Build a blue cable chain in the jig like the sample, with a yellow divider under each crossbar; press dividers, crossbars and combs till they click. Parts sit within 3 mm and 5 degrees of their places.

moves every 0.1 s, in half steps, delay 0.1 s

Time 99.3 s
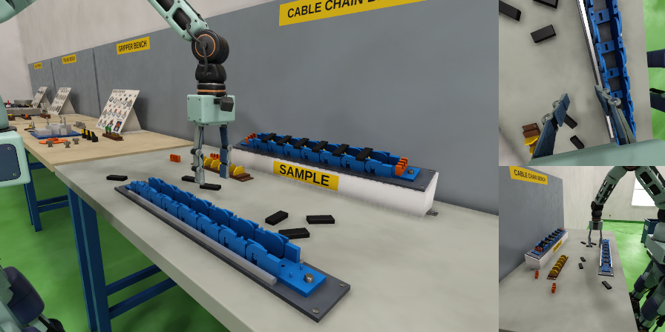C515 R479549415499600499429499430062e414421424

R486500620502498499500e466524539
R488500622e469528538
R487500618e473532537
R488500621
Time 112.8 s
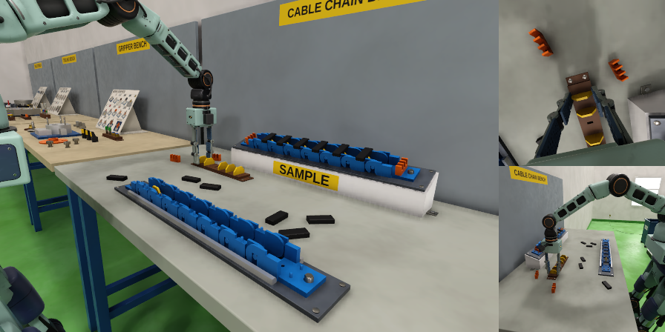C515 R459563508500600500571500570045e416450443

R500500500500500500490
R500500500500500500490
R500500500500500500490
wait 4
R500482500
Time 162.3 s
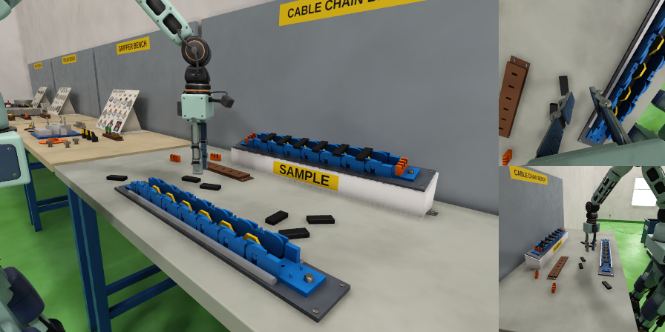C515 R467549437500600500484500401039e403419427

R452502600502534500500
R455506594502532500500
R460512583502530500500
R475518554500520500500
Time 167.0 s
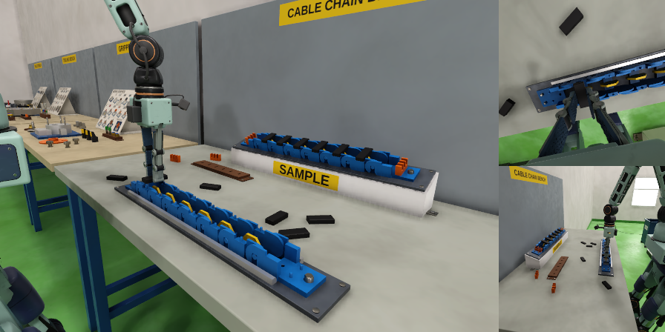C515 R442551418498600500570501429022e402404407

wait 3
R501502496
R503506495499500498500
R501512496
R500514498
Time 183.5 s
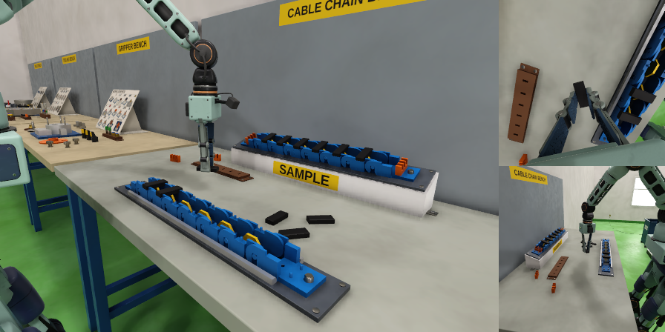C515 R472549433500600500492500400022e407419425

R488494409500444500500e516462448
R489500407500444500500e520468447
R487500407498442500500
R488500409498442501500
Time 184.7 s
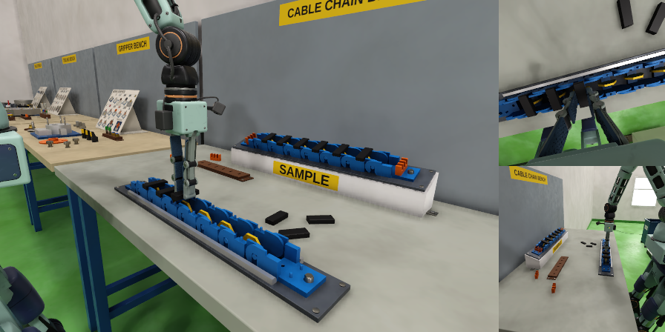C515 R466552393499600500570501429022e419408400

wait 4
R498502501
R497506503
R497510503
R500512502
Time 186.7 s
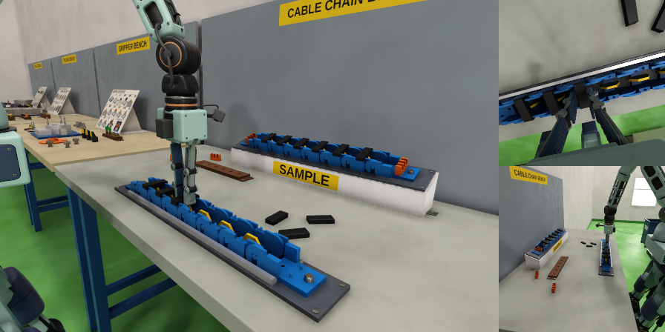C515 R466556394499600500570501429021e422410401

hold
R500494500
R498490500
R498492500
hold
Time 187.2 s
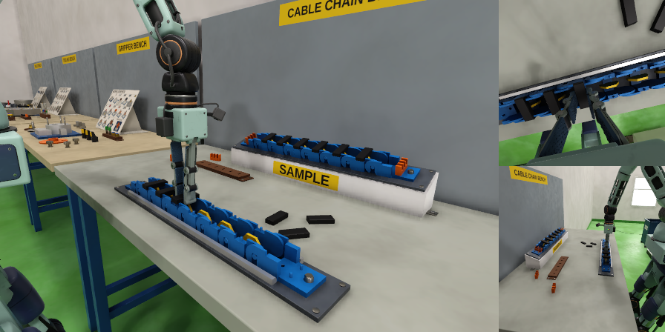C515 R466555394499600500570501429021e421409401

hold
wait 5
R499500498
hold
hold
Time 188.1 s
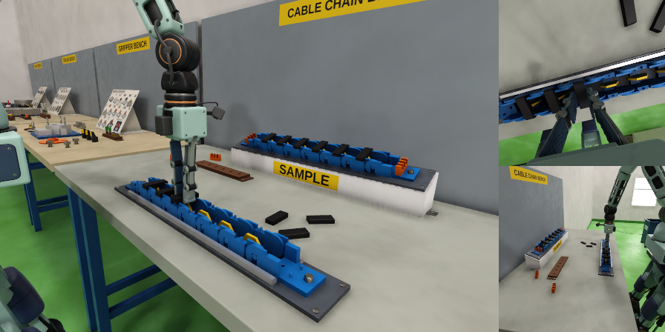C515 R466554393499600500570501429021e421409400

R500500500500500502500
hold
R500498500
R500496500
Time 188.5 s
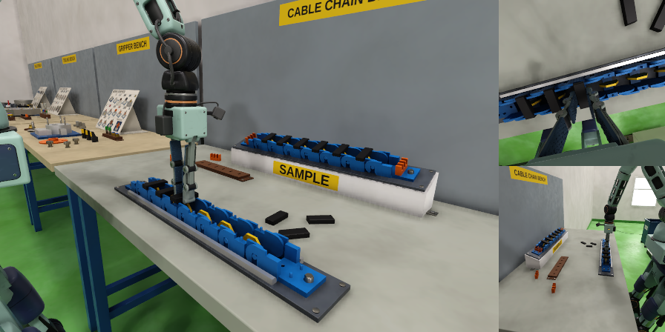C515 R466554393498600500570501429021e421409401

R500494500
R500494500
R500494500
R500494500
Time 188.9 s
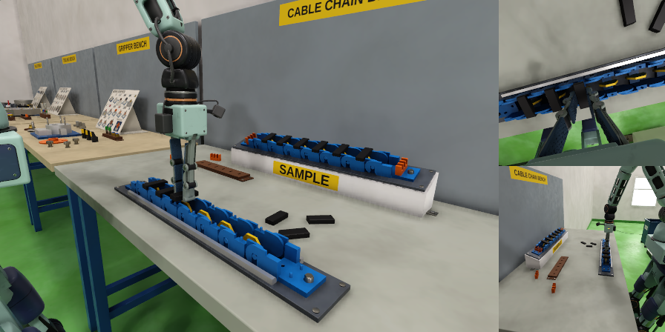C515 R466553393499600500570501429021e420408400

hold
hold
hold
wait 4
R500502502501500496500
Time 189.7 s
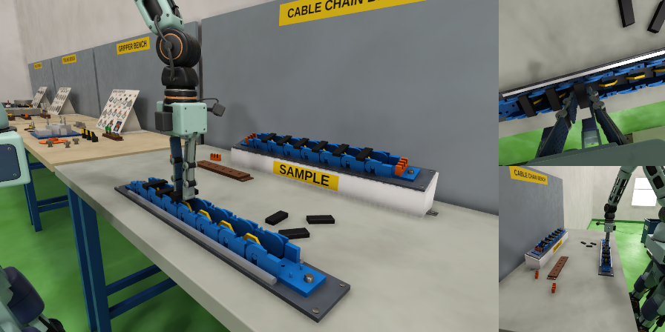C515 R466552393498600500570501429021e420408400

R498504501502500492500
R498510500
R500514500
R504512499
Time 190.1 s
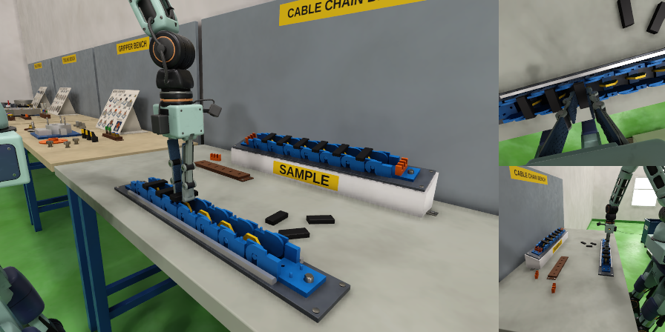C515 R465554394502600501570499429021e420407399

R505506497
R502512499
R500516502
R500518502
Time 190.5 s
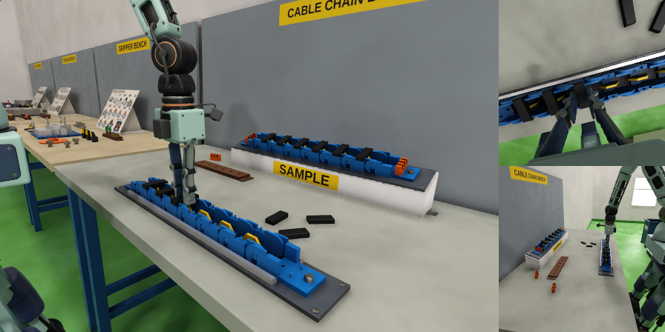C515 R466556393502600500570499429021e422409399

R500526502
R500528502
R498526501
R498510501
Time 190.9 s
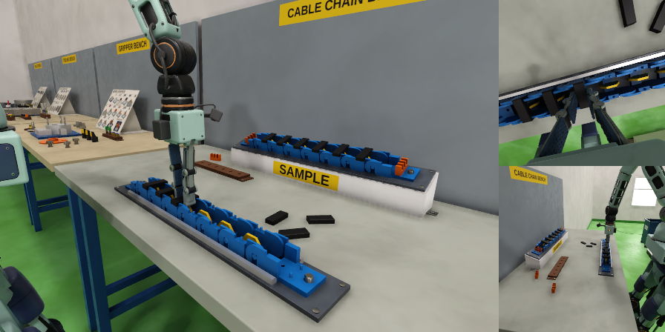C515 R466556393502600501570499429022e423409399

R498496501
R498492501
hold
hold
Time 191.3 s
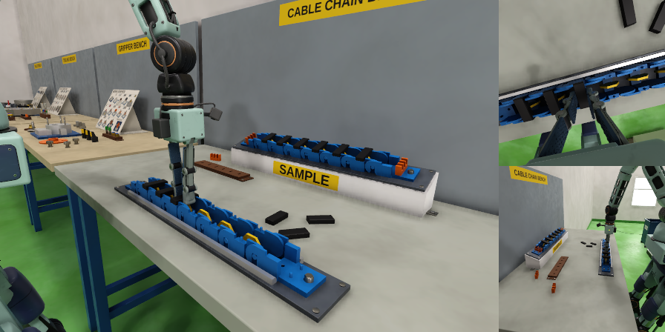C515 R466555394502600501570499429022e421408399

hold
hold
R500504500
R500506500500500500512
R500504500
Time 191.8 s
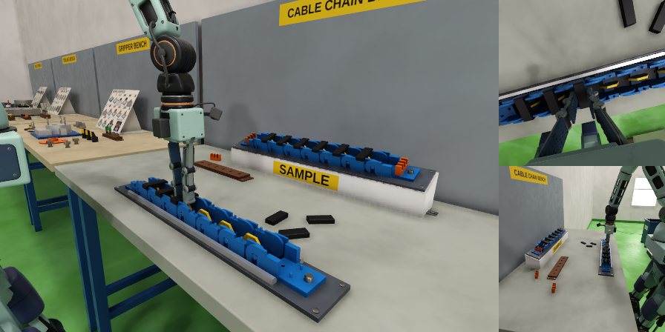C515 R466555394502600501570499429022e421408399

hold
hold
hold
hold
R500484500
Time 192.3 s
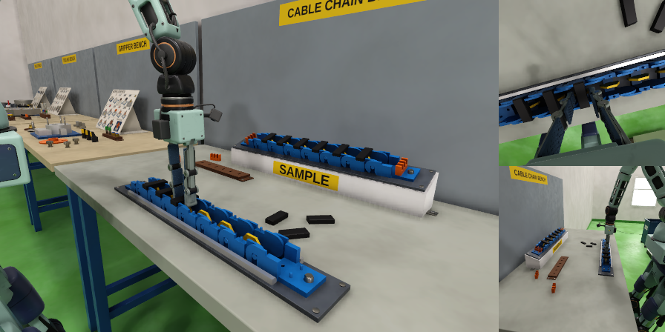C515 R466556394502600501570499429034e422409399

R506466499500500500505
R541462499500498500500
R580468500500496502500
R609484501498496501500e544534523
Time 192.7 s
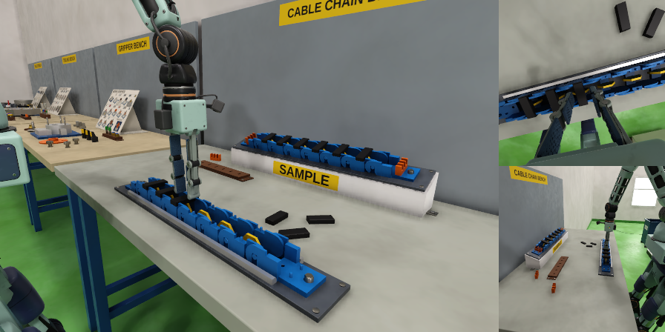C515 R472549394502600501571499430039e421408399

R618498503498494501500e562548525
R622504504500494502500e570556516
R621506501502496500500e570558508
R615508502500496498500
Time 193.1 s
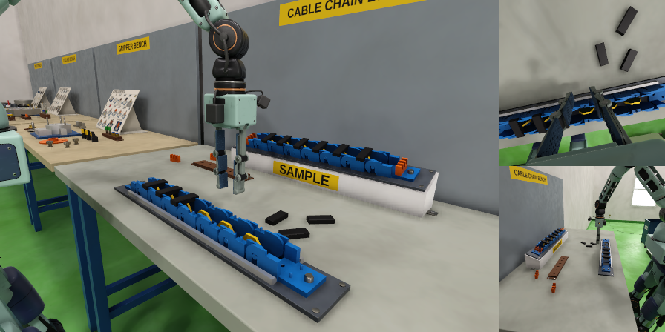C515 R494548394500600500574500432039e432417403

R604514502500496498500
R569522502500496498500
R537524500
R510516500
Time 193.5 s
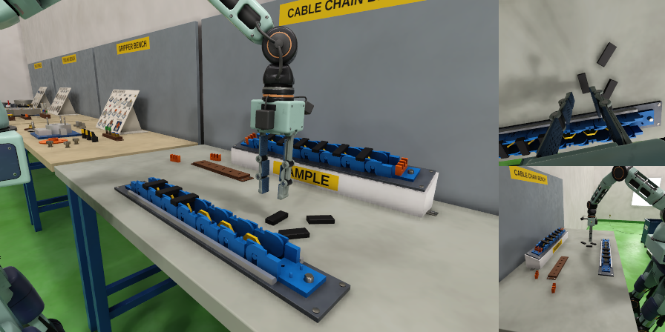C515 R516552394499600500576501435039e445430403

R502504500
hold
hold
hold
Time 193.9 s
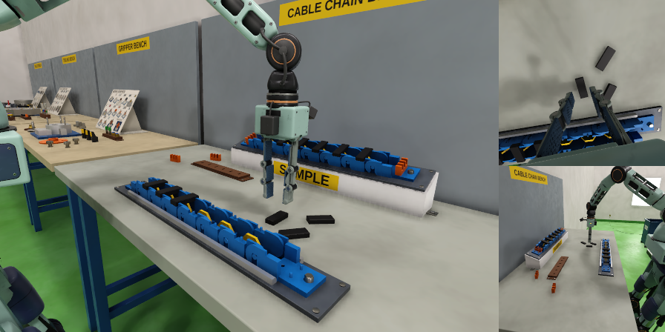C515 R517553394500600500576500435039e446431403

hold
hold
R500512500
R500526500
R500542500
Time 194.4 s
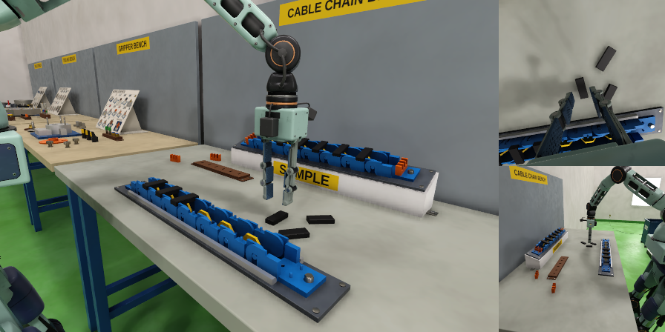C515 R517556394500600500576500435039e447432403

R500552500500502500492
R502544500
R502528500
R500514500
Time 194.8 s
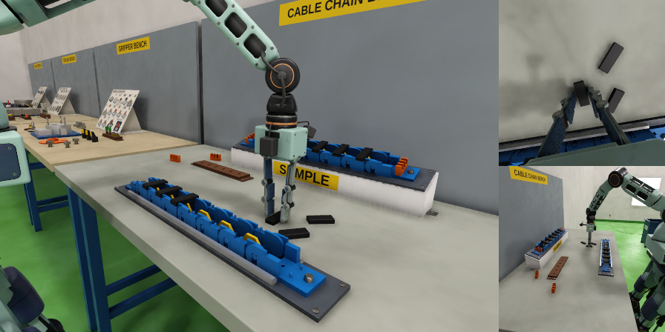C515 R517565394500600500575500434031e451438403

hold
hold
R500500500500500500469
hold
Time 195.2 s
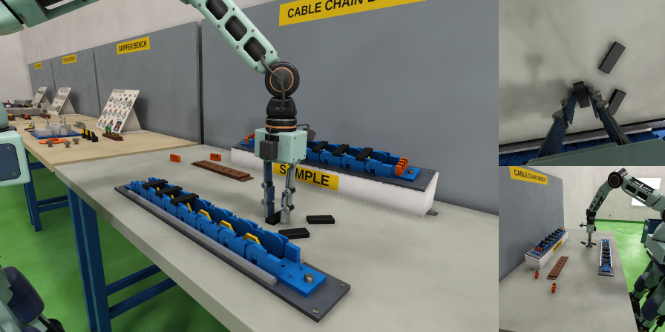C515 R517566394500600500575500434031e451438403

hold
hold
hold
hold
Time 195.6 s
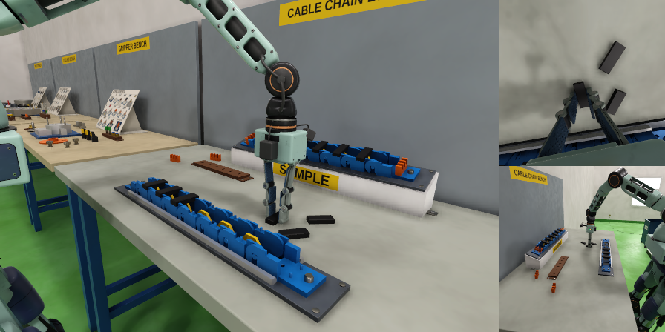C515 R517566394500600500575500434022e451438403

hold
hold
R500484500
R496464499
R483436494
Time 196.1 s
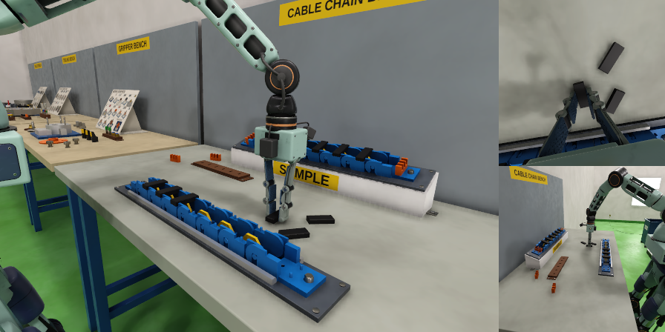C515 R517562394500600500575500434022e449435403

R462424487500502500500e454440495
R432436476500504500500e442430493
R402466469500504502500e439432488
R391486464500506502500e442440484
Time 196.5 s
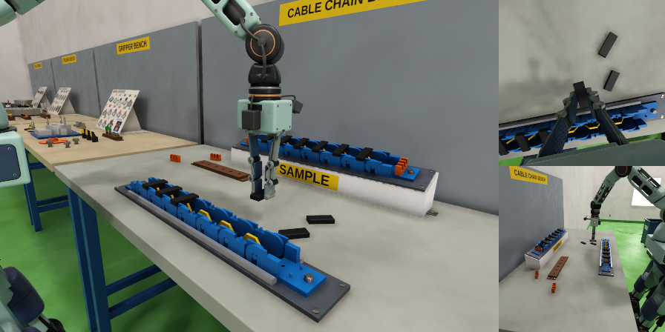C515 R506550390501600500574499433022e441424402

R389494464500506502500
R399502466499506504500
R417510470
R445516481500502502500
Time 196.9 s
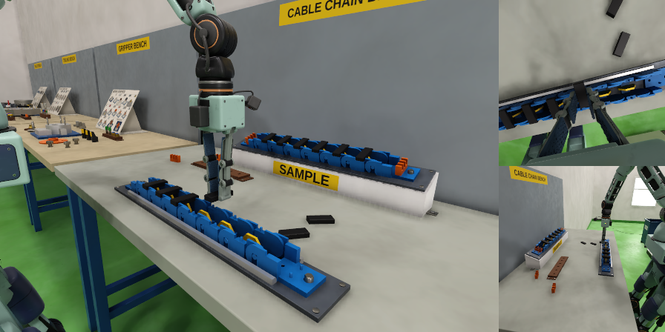C515 R481549383500600501571500430022e427411396

R473518492
R492512498
R498506500
hold
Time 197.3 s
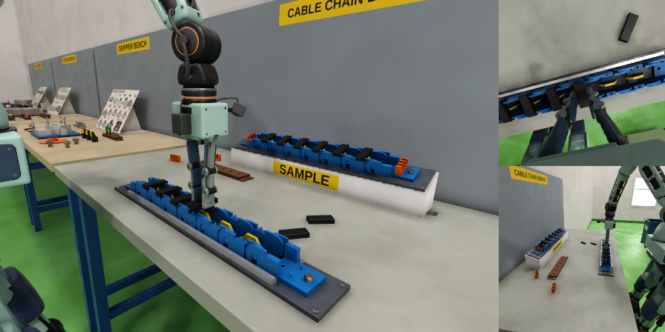C515 R478552382500600500571500429022e427410395

hold
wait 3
R502502500
R504504501
R502510500
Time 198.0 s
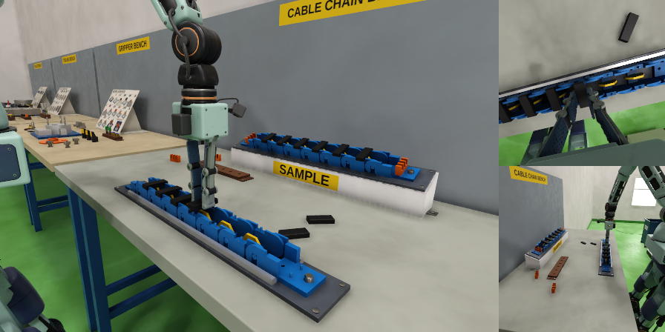C515 R478552382500600500571500429022e428411395

R500512500
R498510501
R497508503
R497512503
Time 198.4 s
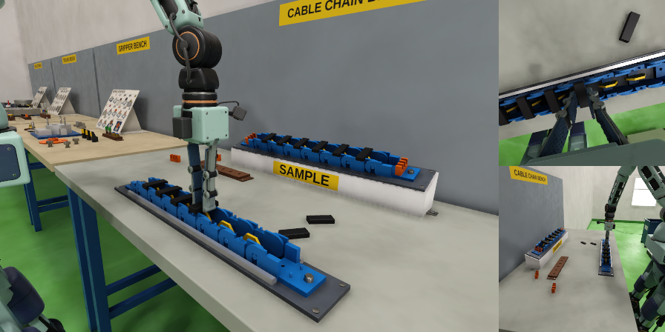C515 R478553382501600500571499429022e429411396

R500518502
R500526502
R500532502
R500532502
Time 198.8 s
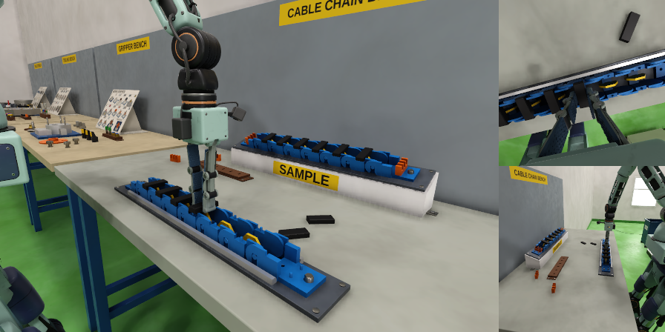C515 R478554382501600500571499429022e429412396

R502518500
R502502500
hold
hold
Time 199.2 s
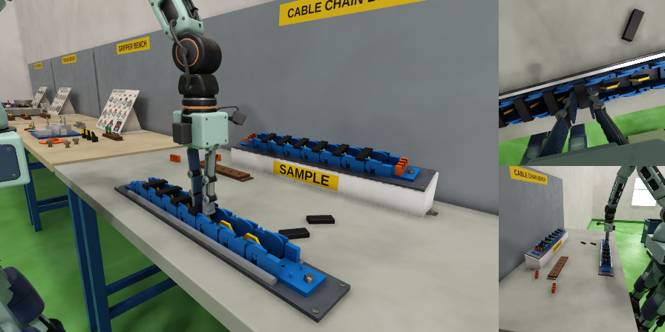C515 R478556382500600500571500429021e430413396

hold
hold
R500494500
R500488500
hold
